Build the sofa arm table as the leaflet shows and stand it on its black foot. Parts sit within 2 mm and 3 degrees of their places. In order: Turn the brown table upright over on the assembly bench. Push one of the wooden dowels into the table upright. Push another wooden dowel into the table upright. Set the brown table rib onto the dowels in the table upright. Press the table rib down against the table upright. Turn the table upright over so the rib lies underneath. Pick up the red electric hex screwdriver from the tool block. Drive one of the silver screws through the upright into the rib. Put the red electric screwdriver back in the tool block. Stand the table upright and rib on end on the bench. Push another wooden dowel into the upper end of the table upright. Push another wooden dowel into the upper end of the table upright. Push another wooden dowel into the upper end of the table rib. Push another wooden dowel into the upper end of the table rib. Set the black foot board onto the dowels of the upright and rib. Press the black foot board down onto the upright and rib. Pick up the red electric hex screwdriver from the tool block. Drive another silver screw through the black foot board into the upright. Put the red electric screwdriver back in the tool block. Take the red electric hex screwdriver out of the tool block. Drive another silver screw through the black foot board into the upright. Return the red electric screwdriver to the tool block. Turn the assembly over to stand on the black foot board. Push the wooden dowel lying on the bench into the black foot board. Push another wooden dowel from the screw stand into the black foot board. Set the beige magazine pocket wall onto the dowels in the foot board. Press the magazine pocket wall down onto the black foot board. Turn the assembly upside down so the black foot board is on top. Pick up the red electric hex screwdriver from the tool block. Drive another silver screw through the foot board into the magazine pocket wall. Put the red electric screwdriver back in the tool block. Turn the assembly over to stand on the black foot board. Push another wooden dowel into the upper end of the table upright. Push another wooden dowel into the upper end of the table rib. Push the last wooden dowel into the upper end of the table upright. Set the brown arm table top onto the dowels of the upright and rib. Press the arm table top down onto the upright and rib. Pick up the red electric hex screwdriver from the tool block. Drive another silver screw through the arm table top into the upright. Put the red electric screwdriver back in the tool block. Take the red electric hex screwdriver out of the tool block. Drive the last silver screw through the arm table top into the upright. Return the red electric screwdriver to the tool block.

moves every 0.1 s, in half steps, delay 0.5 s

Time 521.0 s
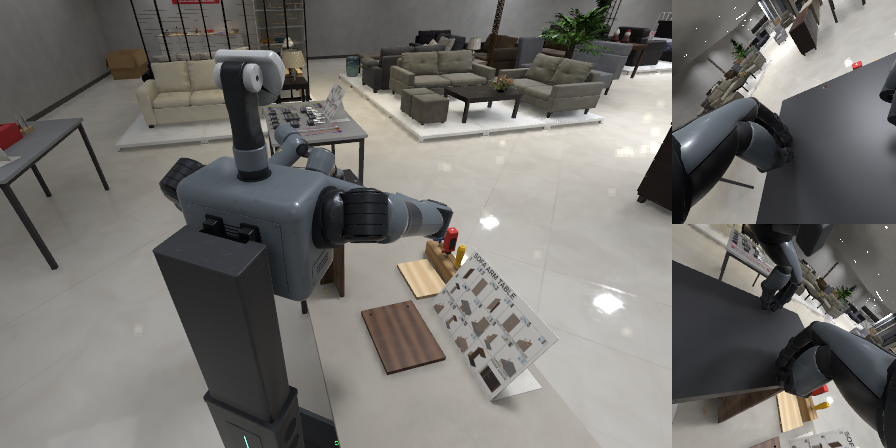C533 R492639515503599514528486595006t516538621i525560624m506560624r486561621e562618444 L482638555509599510431514429006t516462622i525440624m506440624r486439621e407644485

Rt504484505 Lt504515504
Rt504483505 Lt504516504
R508510521498500501500t504481504m500501500 L508512521498500501500t505516504
Rt504480504 Lt505516504
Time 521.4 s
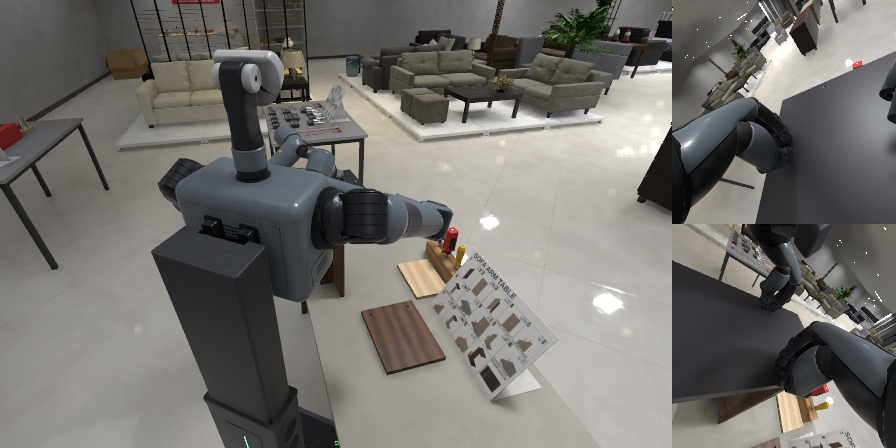C533 R492639514503599514528485595005t516539621i525560624m506560624r486561621e562619444 L482639555510599511431514429005t516462622i525440624m506440624r486439621e407644485

Rt501483502 Lt504513503
Rt501489501 L501520502t501508501
Rt500492500 Lt500504501
R496518501t499493500 L498522501t500503500
